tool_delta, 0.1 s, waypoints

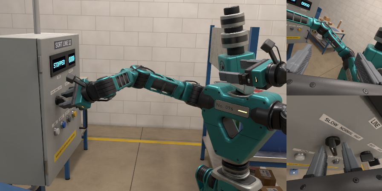R -281 285 1025, -79 37 50, 5 -77 64, 34. L 286 135 887, -58 7 81, 77 -29 57, 94. Camera 1527, 1 25 97, 100 -3 0

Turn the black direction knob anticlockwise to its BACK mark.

R477509482501500500500 L500500500
